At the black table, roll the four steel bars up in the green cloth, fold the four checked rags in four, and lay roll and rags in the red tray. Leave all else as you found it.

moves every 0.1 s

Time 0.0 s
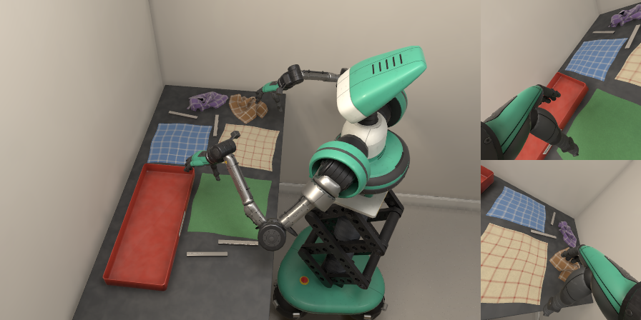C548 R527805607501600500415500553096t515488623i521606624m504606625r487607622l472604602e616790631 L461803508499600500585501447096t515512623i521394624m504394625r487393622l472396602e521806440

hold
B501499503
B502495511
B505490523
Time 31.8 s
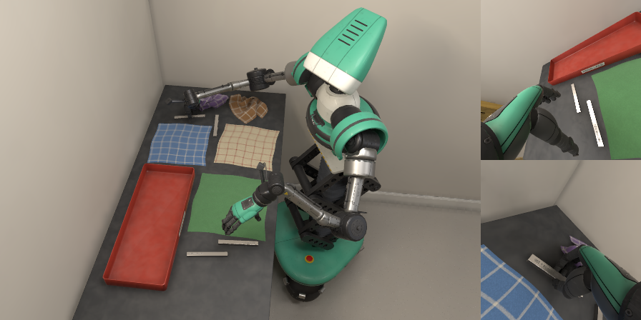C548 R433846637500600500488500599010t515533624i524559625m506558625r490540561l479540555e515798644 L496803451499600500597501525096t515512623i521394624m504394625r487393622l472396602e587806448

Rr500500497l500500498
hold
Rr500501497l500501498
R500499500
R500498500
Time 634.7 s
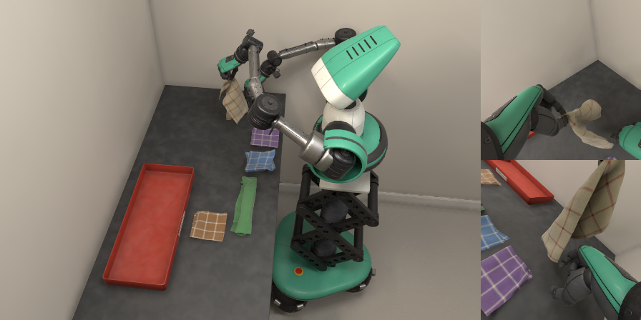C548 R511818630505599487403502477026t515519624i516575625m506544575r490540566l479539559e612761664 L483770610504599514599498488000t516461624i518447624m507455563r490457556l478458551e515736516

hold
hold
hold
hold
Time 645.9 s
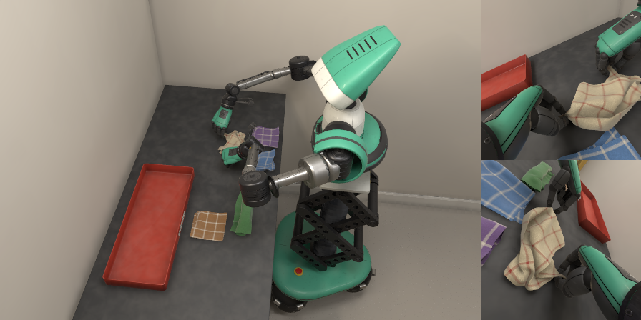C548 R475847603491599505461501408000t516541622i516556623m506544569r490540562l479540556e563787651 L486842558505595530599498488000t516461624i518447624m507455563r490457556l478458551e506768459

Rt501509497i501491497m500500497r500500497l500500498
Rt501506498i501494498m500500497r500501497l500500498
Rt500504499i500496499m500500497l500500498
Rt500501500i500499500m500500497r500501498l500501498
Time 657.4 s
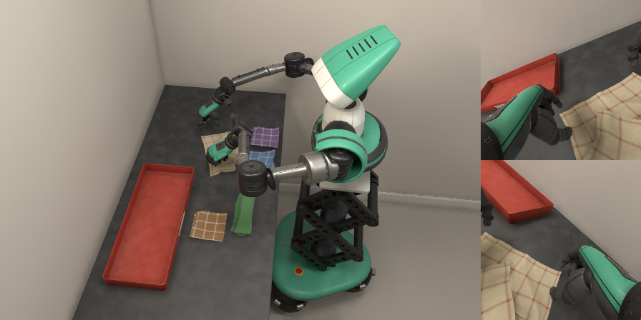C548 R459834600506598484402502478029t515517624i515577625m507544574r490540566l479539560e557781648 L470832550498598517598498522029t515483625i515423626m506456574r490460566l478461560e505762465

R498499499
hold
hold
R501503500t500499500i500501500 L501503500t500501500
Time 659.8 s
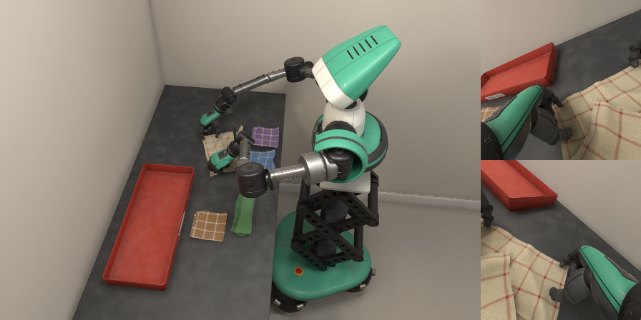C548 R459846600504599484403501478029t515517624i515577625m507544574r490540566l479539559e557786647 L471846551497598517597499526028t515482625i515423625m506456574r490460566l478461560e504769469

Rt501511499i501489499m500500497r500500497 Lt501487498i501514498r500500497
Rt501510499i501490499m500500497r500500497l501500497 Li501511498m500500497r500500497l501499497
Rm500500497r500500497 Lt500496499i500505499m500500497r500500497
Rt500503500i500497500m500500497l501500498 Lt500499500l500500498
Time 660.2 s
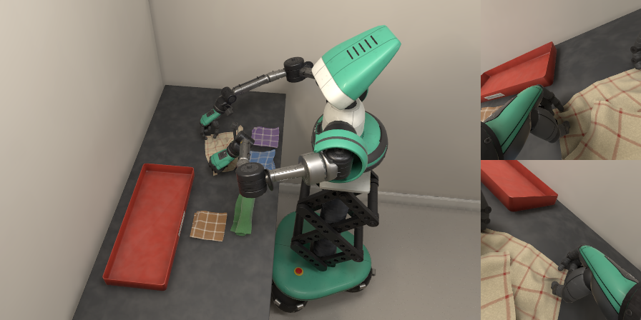C548 R459847600505599484403501478013t516527623i516567624m507544569r490540562l479539556e557786647 L471846551497598517597498526012t516472623i516434624m507456570r490460562l479460556e504769469

Rt499500500i499500500m500500499r500500499l500500499 Lt499502501i499499501m500500499r500500499l501500500
R501503500t499497501i499503501m500500503r500500502l500500502 Lt499504501i499497501m500500502r500500502l500500502
Rt499495501i499504501m499500505l500500503 Lt499505501i499495501m500501504r500501503
Rt499497501i499503501m499500505r500500504l500500504 Lt499502501i499497501m500500505r500500504l500501503
Rt500502500i500501501m500500502l500500502 Lt500501501i500497501
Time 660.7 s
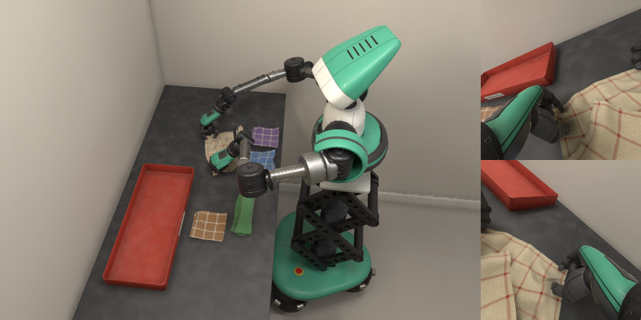C548 R460847600505599484403501478015t516526624i516567624m506544572r490540564l479539558e557786647 L472846551497598517597498526016t515475624i515432624m507457572r490460564l479460558e504769469

Rt500507499i500496500m500500499r500501499l500500499 Lt500496499i500502500m500500501r500499501
Rt500508498i500495499m500500497r500500497l501500497 Lt501491498i501507499m500500497r500500497l500500498
Ri500494499m500500497 Lt501490498i501508499l501500497
Rt500505499i500495499m500500497r500500497l501500497 Lt501487497i501512497m500500497r500500497
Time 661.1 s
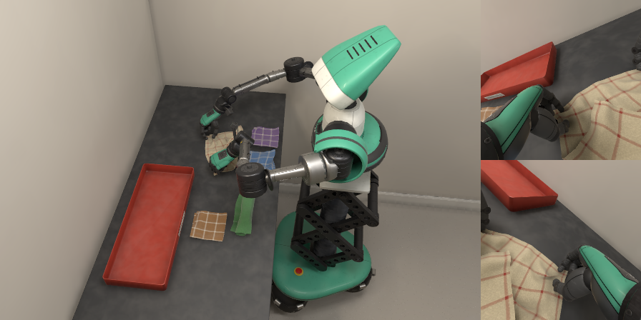C548 R459847600505599484403501478006t516533622i516564624m506544571r491540563l479539557e557786647 L471846551497598517597498526006t516468623i516438624m507457571r490460563l479461557e504769469

Rt500505499i500495499m500500497r500500497 Lt501487496i502512496m500500497r500500497l501499497
Rt501511497i502489497m500500497l500500498 Li501509497m500500497
Rt501513496i502487496m500500497r499500497l500500498 Lt500493498i501506498m500500497r500500497l500500498
Rt501513496i502487496m500500497l500501498 Lm500500497r500499497l500500498
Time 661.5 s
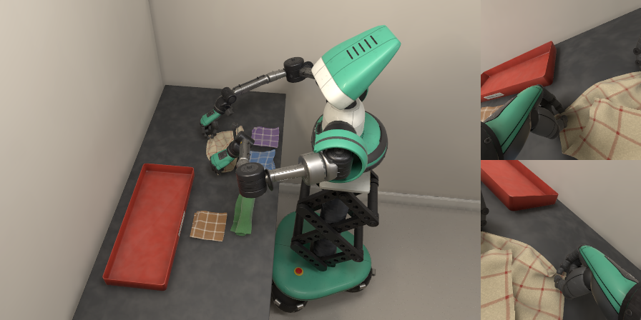C548 R460847600505599484403501478000t516540621i517556622m506543567r491540560l479539554e557786647 L472846551497598517597498526000t517460621i517445622m507457568r490460561l479460555e504769469

Rt501513495i502488495m500500497r500501498l500501498 Lt500491497i501509497m500500497l500500498
Rt501515494i502486494m500501498 Lt501488496i502512496m500500497r500499498l500499498
Rt501513495i502487495m500501498r500501499l500501499 Lm500499498
Rt501511497i502490497r499501499l500501499 Lt500490497i501510497m500499498r499499499l500499499
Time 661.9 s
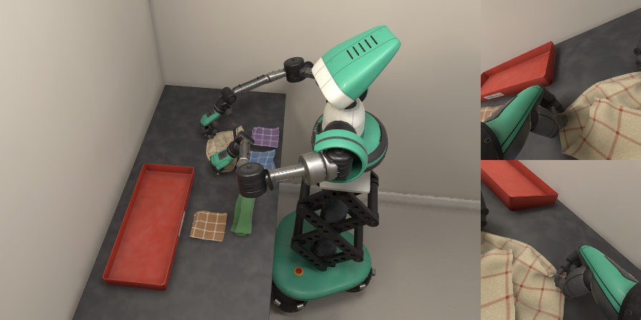C548 R460847600505599484403501478000t516541621i516556623m506544564r490541558l479540552e557786647 L472846551497598517597498526000t517460621i517445623m507456564r490459558l479460552e504769469

Rt500508498i501492498m500501499 Lt500493498i500508498r499499499l500499499
Rt500506498i500494498r500501499l500501499 Lt500495499i500505499m500499499
Rt500504499i500496499r500501499 Lt500497500i500503500r500499499
Rt500501500i500499500r500502499 Lt500499500i500501500
Rt500501500m500500501r500501500 Lt499500500i500499500m500501502r500500501l501500501
R501501500t500498501i500502501m500500503r500498502l501499503 Lt500501501m500501504r500500503l501501502
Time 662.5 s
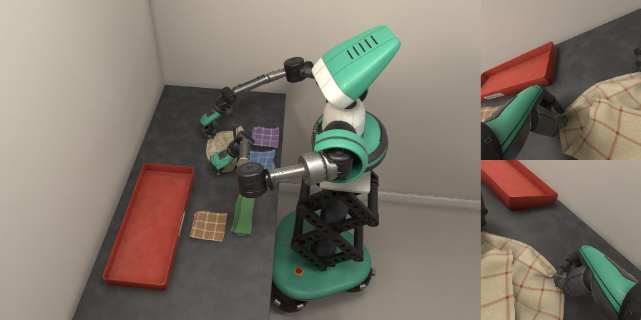C548 R460847600505599484403501478000t516539623i516556623m506545563r490543556l478542551e557786647 L472846551497598517597498526000t516461623i516445624m507455563r490458556l478458551e504769469

R501500500t499493502i499506502m500497507r500498506l501497505 Lt499501501i499498501m500501505r500501504l501501503
R501498500t499491502i499507502m500499509l501498507 Lt499502501m499500504r500501504l500501503
R501498501t499490501i498509501 Lm499500504r500501503l500501503
R501498501t500493500i499508501m500501504r500500502l500500503 Lr500501503
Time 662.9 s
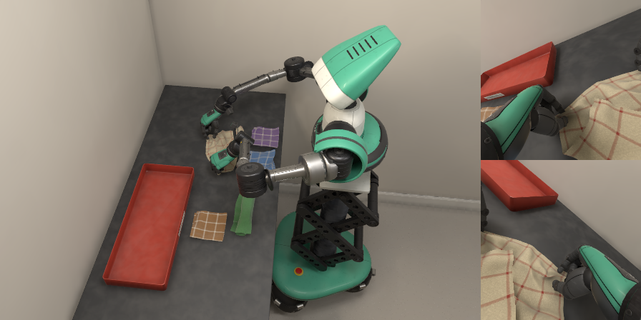C548 R460846601505599484403502478009t515530625i515564625m507544572r490541562l479539558e558786647 L471846551497598517597498526000t516461624i516444625m506456569r490459562l478460556e504769469

R501498501i499506501r500500502l500500502 Lm500500503l501501502
R502498500t500497500i499505500m500500501r500500502e501496503 Li500498501r500500502
R503498500t500496500i500503500r500500502 Ll500500501
R503499500t500496500i500503499r500500502 Lm500500501l500500501
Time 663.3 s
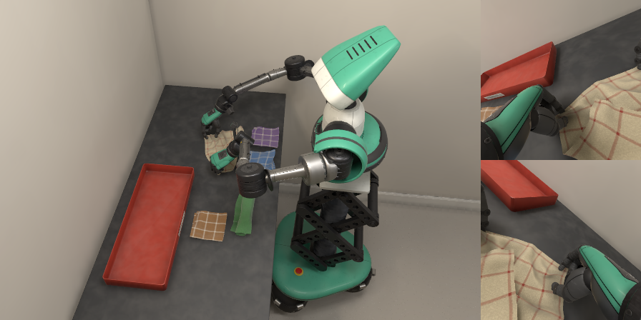C548 R461846601505599484403502478017t515525624i515569626m507544574r490541565l479539560e558785648 L471846551497598517597498526000t515462624i516444625m506456572r490459564l479461557e504769469

R502499501t500496500i500502500 Lr500500501
R502499501t500496500i500503500
R503499501t500496500i500504500 Lm500500501
R503499500t500496500i500504500
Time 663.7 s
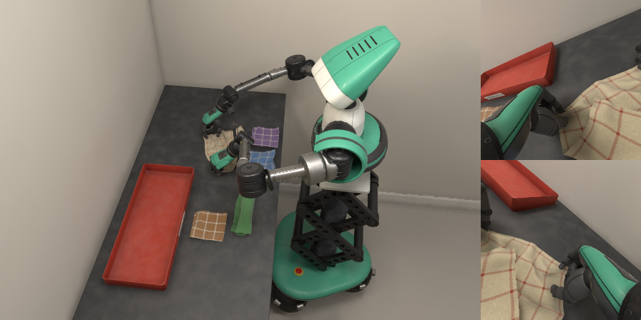C548 R462845601505599484403502478023t515521624i515573625m507544574r490541566l479539560e559785649 L471846551497598517597498526000t515462624i516444625m506456573r490460565l479461558e504769469

Ll500500501
hold
hold
R500501500
R500502500
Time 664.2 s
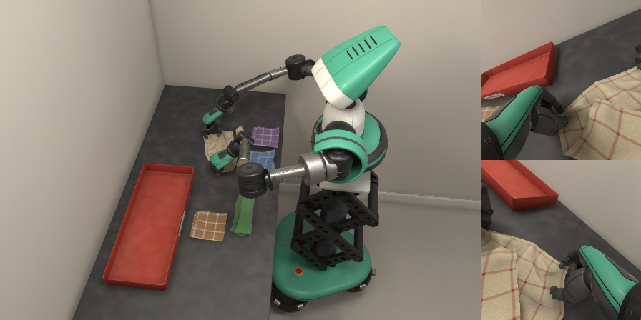C548 R462845601505599484403502478026t514519624i515575625m507544574r490541566l479539560e559785649 L471846551497598517597498526000t515462624i516444625m506456573r490460565l478461559e504769469

R500504500
R499505500
R499505500
R500504500
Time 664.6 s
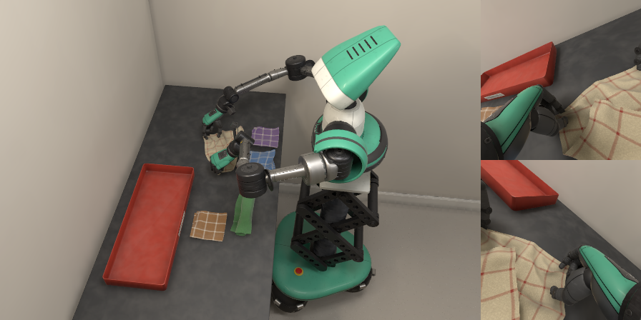C548 R462846601505599484403501478026t514519624i515574625m507544574r490541566l479539560e559785649 L472846551497598517597498526000t515462624i516444625m506456573r490460565l478461559e504769469

hold
R500504500500500499500i500502500
hold
Ri500503500
Ri500504501
Rt501503500i500499501
Rt501509499i501493500m500500499r500500499l500500498
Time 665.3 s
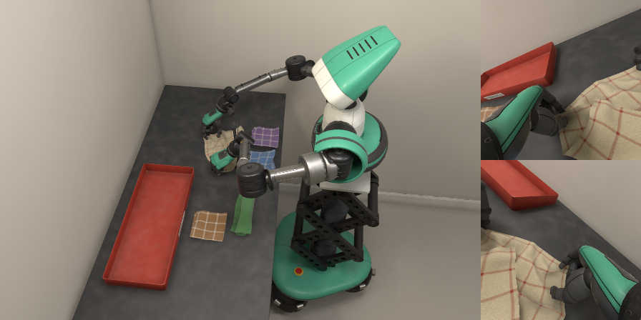C548 R462846601505599483402501478025t515519624i515573625m507544574r490541566l479539560e559785649 L472846551497598517597498526000t515462624i516444625m506456573r490460565l478461559e504769469

Rt501514498i501488498m500500497r500500497
Rl501500497
Rm500500497r500500497
Rt500501500i500499500m500500497r500500497l501501498
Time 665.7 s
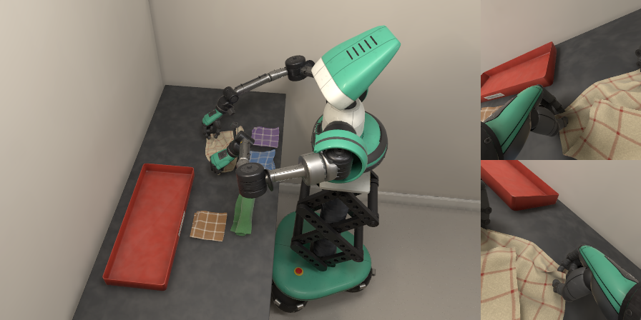C548 R462847601505598483403501478006t516532622i516562623m507544570r490541563l479539557e559786649 L472846551497598517597498526000t515462624i516444625m506456573r490460565l478461559e504769469

Rt500499501i500501501r500500498
Rt499496501i499504501m500500501r500500501l500500501
Ri499505501m499499506r500500505l500499504
Rt500502500i500500501m500500503r500500503l500499502
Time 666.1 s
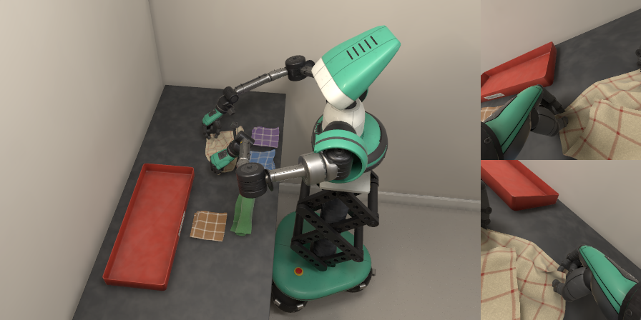C548 R462847601505598483403501478008t516530623i516563624m506543571r490540563l479539557e559786649 L472846551497598517597498526000t515462624i516444625m506456573r490460565l478461559e504769469

Rt500508499i500494499m500500498r500501498l500500498
Rt501514497i501488497m500500497r500500497
R500503500t502518494i503482494m500500497r500500497
Rt501512496i502489496m500500497r500500497l501501498
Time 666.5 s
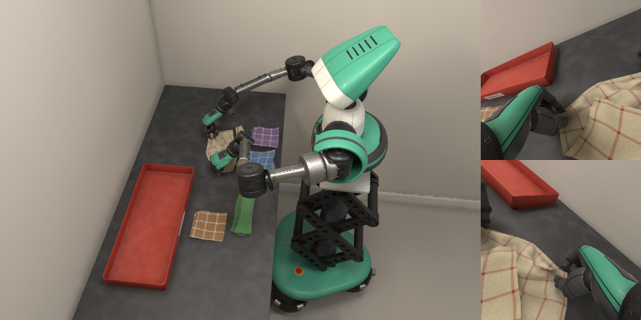C548 R462847601505598483403502478000t516540622i517555622m506543569r490541562l479539556e559786649 L472846551497598517597498526000t515462624i516444625m506456573r490460565l478461559e504769469

R499501500t501511496i502490497m500500497l501501498
Rt501510497i501491497m500500497r500500497l500501498
Rt500509497i500492497m500500497r500501497l500500498
Rt500506499i500495499m500500497l500501498
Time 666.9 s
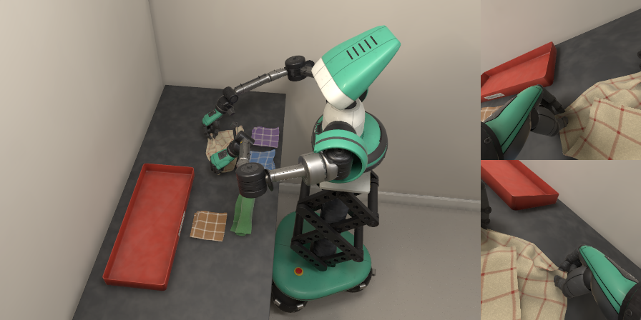C548 R462847601505598484403502478000t516540622i517555623m507544565r490541558l479540553e559786648 L472846551497598517597498526000t515462624i516444625m506456573r490460565l478461559e504769469

Rt500503500i500498500m500501498
Rt500501500i500500501r499501499l500501499
Rt499500500m500501500r499501500
Rt500501500m500500502r500500502l500499502 Lt500499500i499500500
Rt500506499i501496499 Lt500495499i500504499m500500499r500500499l500500499
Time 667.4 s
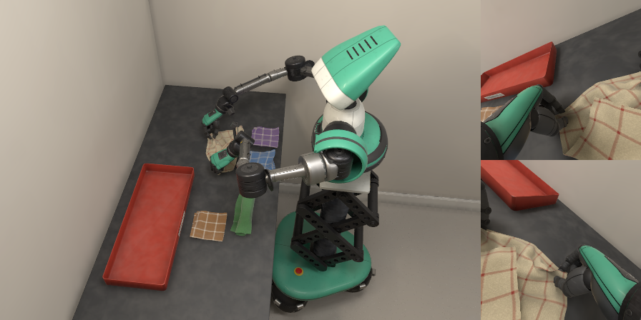C548 R462847601505598483403501478000t516539623i517555624m507544564r490542558l478541553e559786648 L472846551497598517597498526000t515462624i516444625m506456573r490460565l478461559e504769469

Rt500510497i501492497m500500501r500500501l500500501 Lt501490497i502509497m500500497r500500497l501500497
Rt500511497i501491497m500500499r500501498l500501499 Lt501488496i502512496
Rl500501498 Lt501488496m500500497r500500497l501499497
Rt501511496m500500498 Lm500500497r500500497
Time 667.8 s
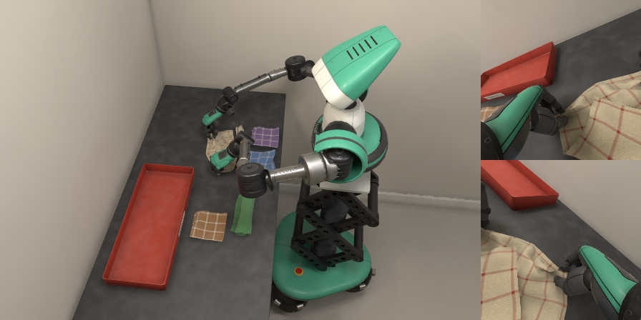C548 R462847601505598483403502478000t516540624i516555624m507544564r490543557l478542552e559786648 L472846551497598517597498526000t516460624i516445625m506456569r490460561l479460555e504769469

Ri502490496 Lt501487495i502512495m500500497l500499498
Rm500501499 Lm500500497r500499497l500500498
Lm500500497l500500498
Lm500500497r500499498l500499498
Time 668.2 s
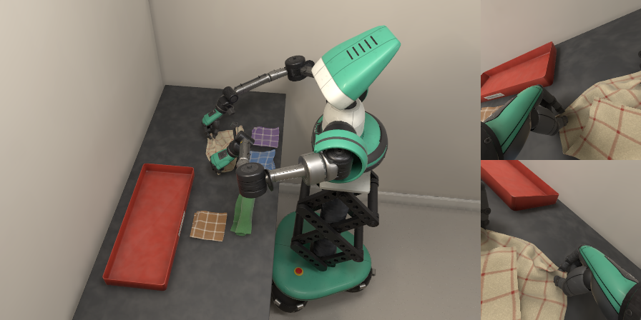C548 R462847601505598483403502478000t516540623i517555624m507545563r490543556l478542551e559786648 L472846551497598517597498526000t515460624i516445625m506456566r490459558l479460553e504769469

R500501501r499500499 L500500500m500500497r500499498
R501499501 L501497501m500499498l500499499
R503493502500501500500 L502492502r499499499l500499499
R505486503 L503485502500501500500r499499499
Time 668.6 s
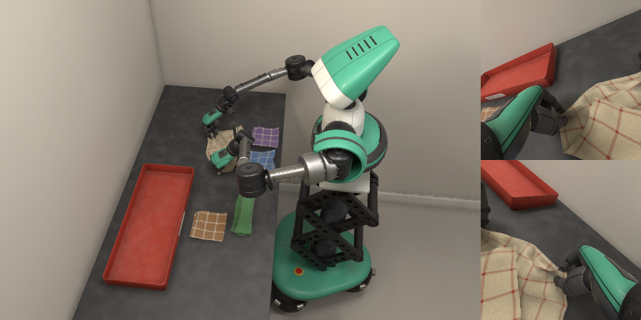C548 R462845601505598484402502478000t516540623i517555624m507545563r489543556l478542551e559785649 L472844551497598517597498526000t515460624i516445625m506455563r490458556l478458551e504769469

R507478504500502500500 L505479503500502500500e500488498
R509475504500502500500 L506474504500503500500e500485497
R511471505500503500500 L507470505500504500500e500484497
R514470506500504500500 L507468504500505500500e501485495
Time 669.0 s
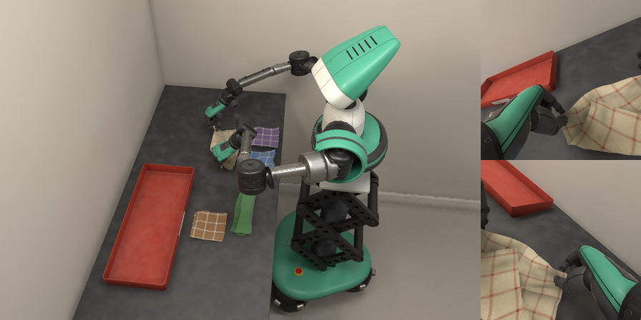C548 R466835603504599483402501482000t516540623i517555624m507545563r489543556l478542551e563781653 L475834553498598517598498521000t515460624i516445625m506455563r490457556l478458551e504764468

R516467507500505500500 L508466505500506500500e502484494
R517466508500506499500 L508464506500506500500e502483496
R519465508500506499500 L509464506500506500500e502483496
R519466508500506499500 L509464506500507500500e502485497
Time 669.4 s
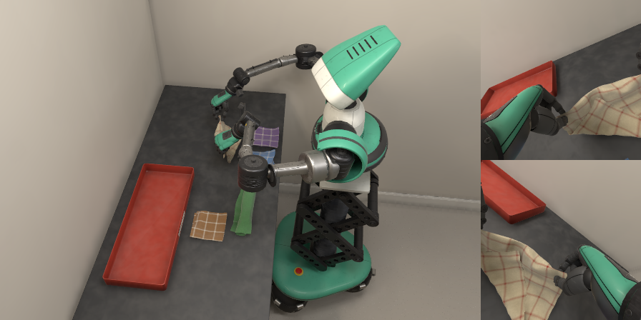C548 R472823606503599483401502489000t516540623i517555624m507545563r489543556l478542551e569776657 L477821555499598518599498514000t515460624i516445625m506455563r490457556l478458551e504757466

R519464507500506500500 L508463506500507500500e503483495
R520465506500506499500 L508463506500507500500
R520465506500506500500 L509463505500507500500
R521467506500507499500 L510465504500508499500
